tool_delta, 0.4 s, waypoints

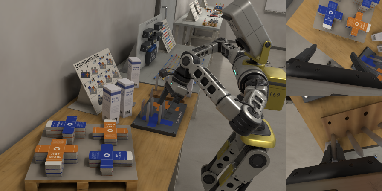R 323 679 1747, 7 97 25, -96 0 29, 15. L 126 506 1035, -37 93 -6, -17 0 99, 110. Base. Camera 771, 4 40 91, 100 -9 0

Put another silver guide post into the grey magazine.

R495503457500500500485 B500500500
